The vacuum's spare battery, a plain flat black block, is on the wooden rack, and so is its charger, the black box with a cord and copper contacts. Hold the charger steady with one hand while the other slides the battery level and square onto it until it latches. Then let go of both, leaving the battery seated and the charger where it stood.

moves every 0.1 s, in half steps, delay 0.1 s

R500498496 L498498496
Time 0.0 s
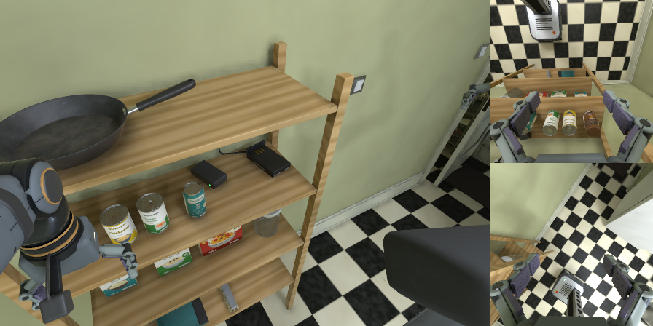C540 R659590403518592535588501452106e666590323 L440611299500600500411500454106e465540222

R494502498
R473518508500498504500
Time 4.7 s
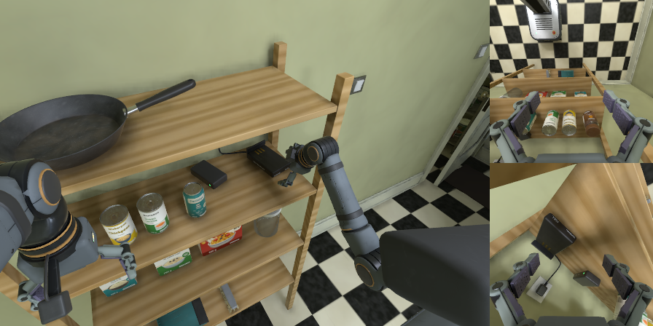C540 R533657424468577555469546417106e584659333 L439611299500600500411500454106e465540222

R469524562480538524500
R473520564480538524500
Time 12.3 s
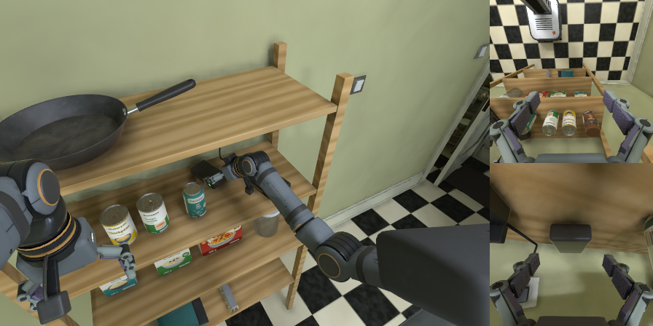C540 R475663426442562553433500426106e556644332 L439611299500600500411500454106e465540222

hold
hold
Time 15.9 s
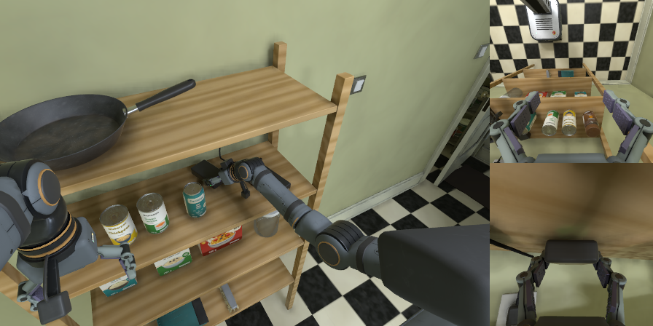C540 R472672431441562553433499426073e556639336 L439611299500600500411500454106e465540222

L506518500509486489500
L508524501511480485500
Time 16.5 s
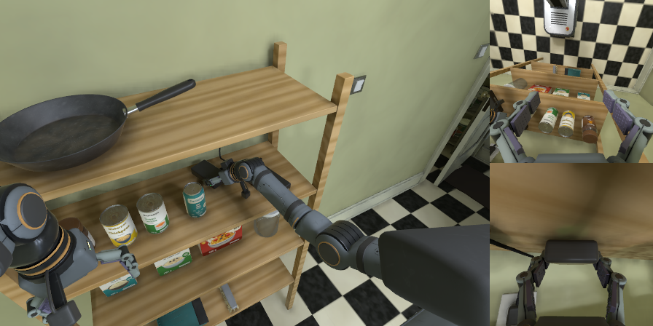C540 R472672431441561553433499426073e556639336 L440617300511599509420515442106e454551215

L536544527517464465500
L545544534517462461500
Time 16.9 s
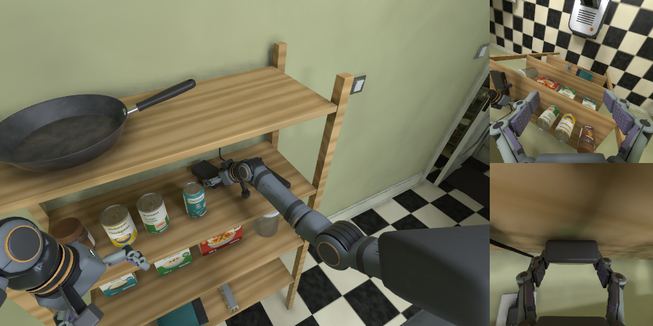C540 R472672431441561553433499426073e556639336 L445624304527594523439535429106e443570210

L565526545514468455500e463644505
L568518548512470455500e475640514
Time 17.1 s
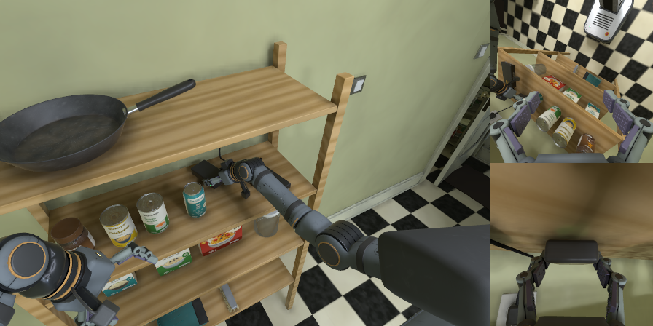C540 R472672431441561553433499426073e556639336 L448627307533590529448543426106e438583209

L570508548512472457500e482638525
L571500546509474459500e492630529
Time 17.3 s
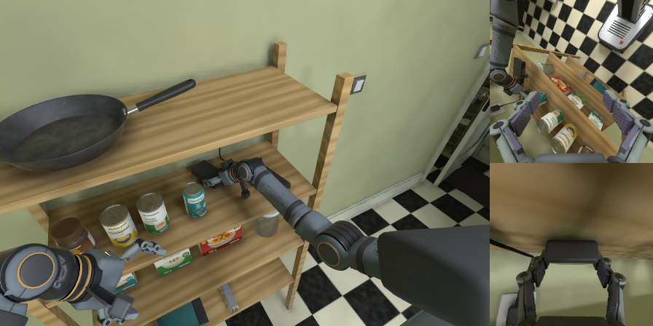C540 R472672431441561553433499426073e556639336 L455630312544582537465554423106e436595210

L567494544509478461500
L561490537507482464500
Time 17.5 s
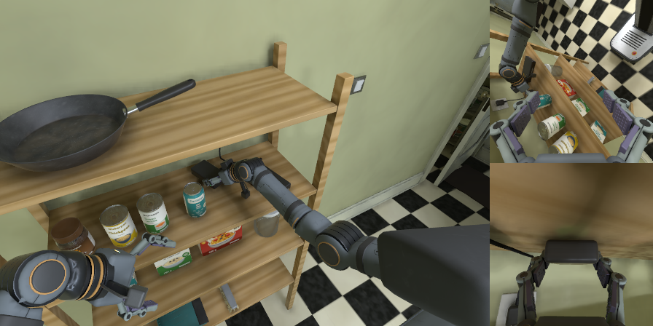C540 R472672431441561553433499426073e556639336 L461630316550575543478559422106e434606212

L552488530505486468500
L542486524504490474500
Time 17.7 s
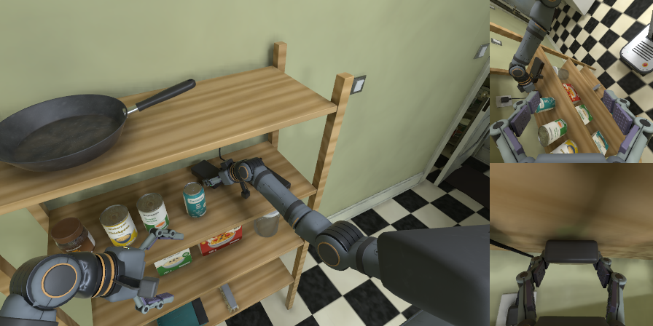C540 R472672431441561553433499426073e556639336 L465630319555570547487562422106e435614215

L533488517504492480500
L521492510
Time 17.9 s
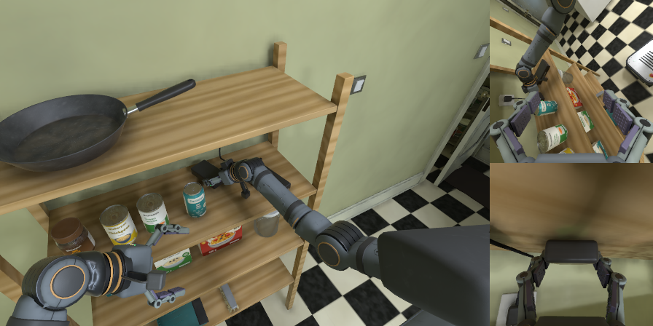C540 R472672431441561553433499426073e556639336 L469629323560563550498564423106e435621218

hold
hold
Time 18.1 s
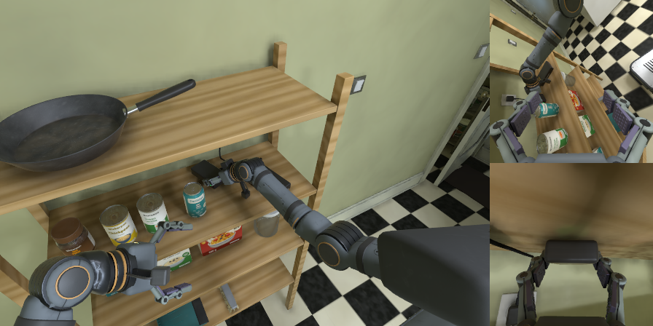C540 R472672431441561553433499426073e556639336 L471628324561560551501564423106e436624219

L504498496
hold
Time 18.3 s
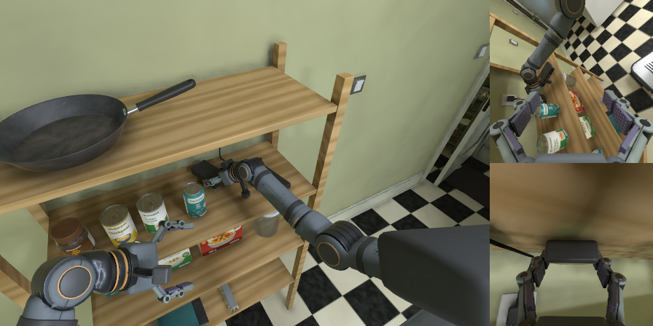C540 R472672431441561553433499426073e556639336 L472628324562559552502564423106e436625219

hold
hold
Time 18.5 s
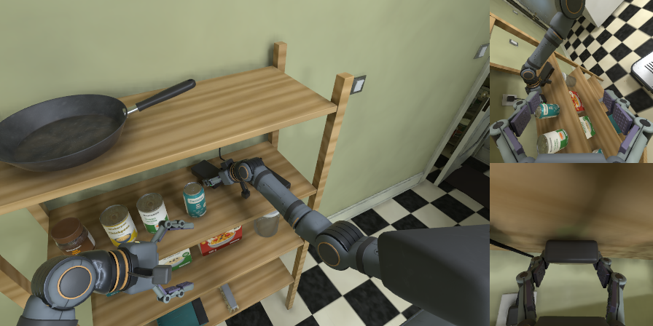C540 R472672431441561553433499426073e556639336 L472628324562559552502564424106e436625219

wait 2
L505498492
hold
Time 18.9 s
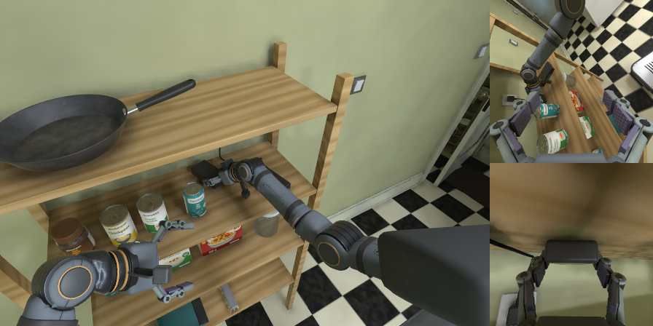C540 R472672431441561553433499426073e556639336 L472628324562559552502564424106e436625219

hold
hold
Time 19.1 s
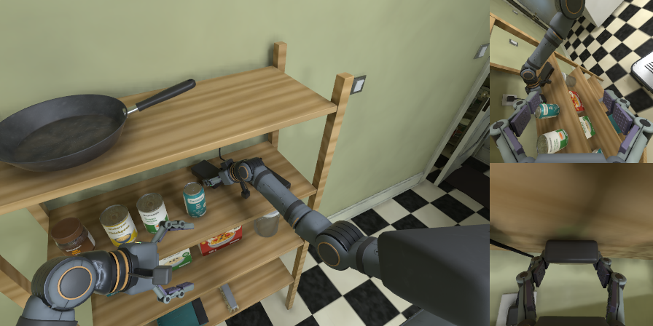C540 R472672431441561553433499426073e556639336 L472628324561559552502564423106e436623218

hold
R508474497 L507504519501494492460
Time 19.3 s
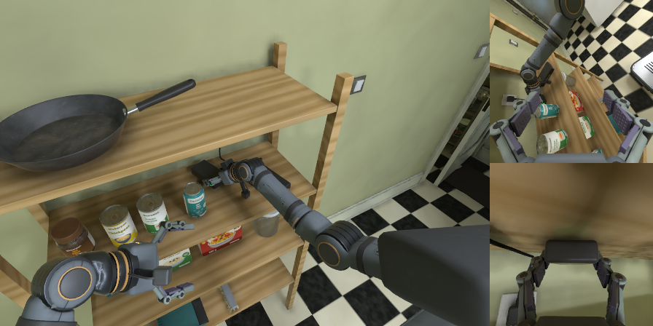C540 R472672431441561553433499426073e556639336 L472628324561559552502564423106e436622218

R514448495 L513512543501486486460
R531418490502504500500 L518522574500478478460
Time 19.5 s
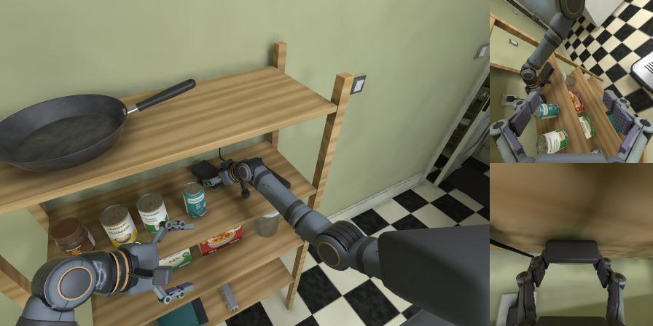C540 R472672430441562552433499426073e556639336 L472628324562559552503564424106e436624219

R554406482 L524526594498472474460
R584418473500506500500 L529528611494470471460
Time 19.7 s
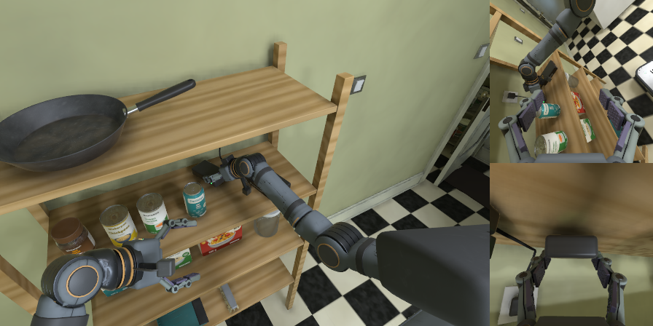C540 R473668430442562553433500426074e556640335 L473629328562556555509564424096e440638227

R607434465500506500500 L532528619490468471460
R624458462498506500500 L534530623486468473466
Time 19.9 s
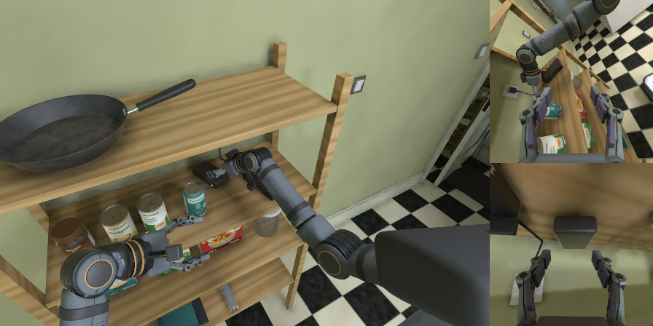C540 R479659428442561554431500427074e558645333 L475632339562550560523562425062e449652239

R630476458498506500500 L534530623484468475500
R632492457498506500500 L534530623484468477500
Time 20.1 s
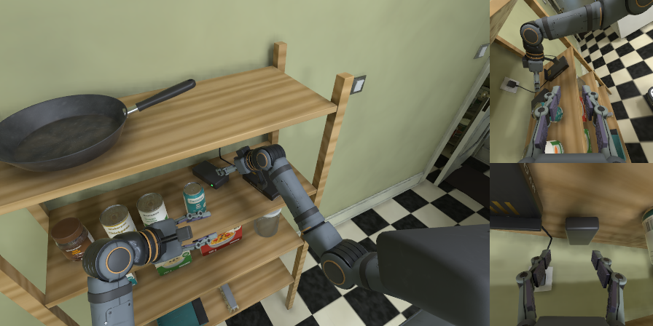C540 R489655425443561555430500429071e561651330 L477635349561547564535557425032e460660253

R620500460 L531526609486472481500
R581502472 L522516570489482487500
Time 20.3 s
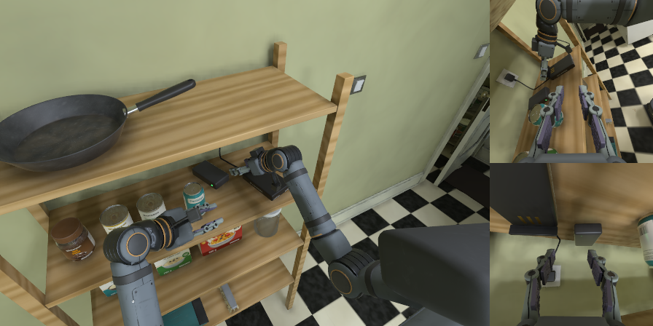C540 R500653422444561556429499430060e566657327 L480638360558546567545550426028e471664264

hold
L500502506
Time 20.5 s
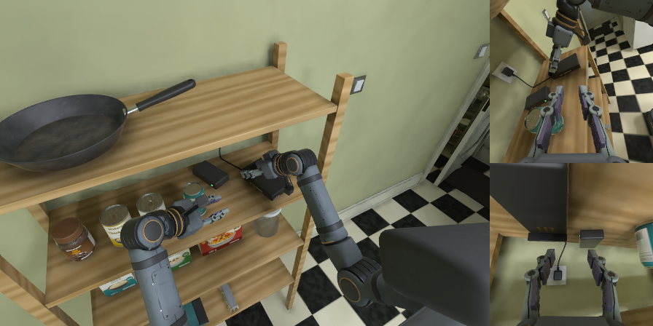C540 R508654419445561556428499430060e572661325 L483640368557546569552545427028e478664271

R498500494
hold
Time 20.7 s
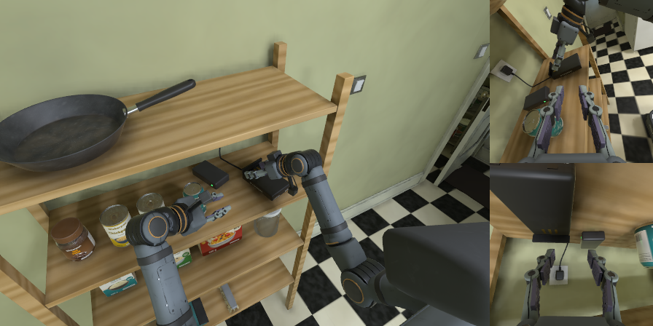C540 R510654419445561556428499430060e573661325 L483640369556546569553543427028e479664272

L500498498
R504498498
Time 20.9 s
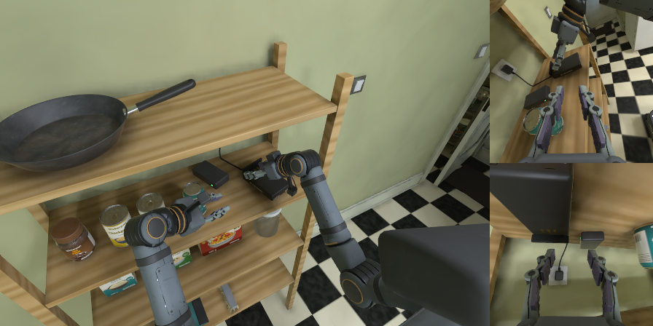C540 R509654418445562556428499430060e573661324 L482640369556546569554543428028e479664272

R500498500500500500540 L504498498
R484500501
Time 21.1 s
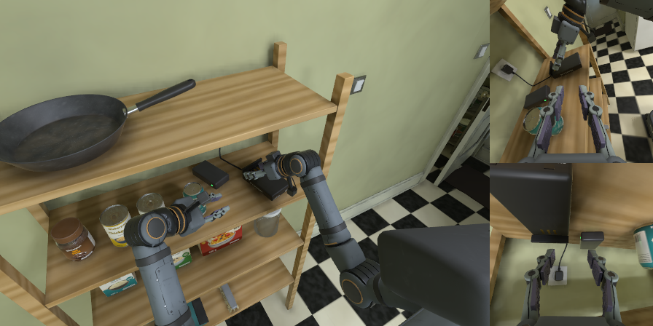C540 R509654418445562556428499430060e573661324 L482640369556546569554543428028e479664272

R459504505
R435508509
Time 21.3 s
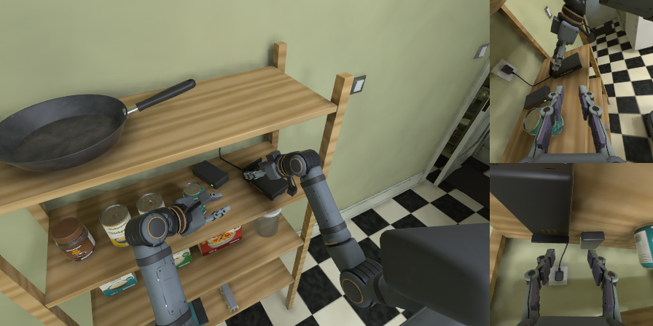C540 R509654419445562556428499430060e572661325 L483640369556546569554544428028e479664272

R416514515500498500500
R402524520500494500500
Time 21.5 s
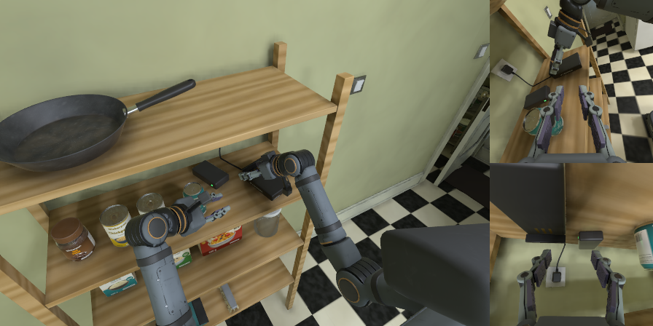C540 R506655419445562556428499430072e569659325 L483640369556546569554544428028e479664272

R392534525502492500500
R391544529502490500500
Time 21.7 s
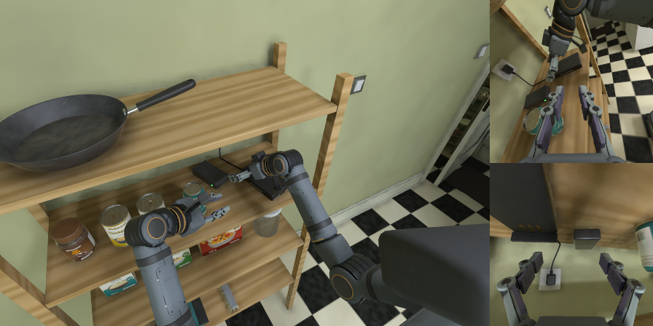C540 R498656421445562556429499430097e564656326 L483640369556546569554544428028e479664272

R397550530502490500500
R415552531502492502500
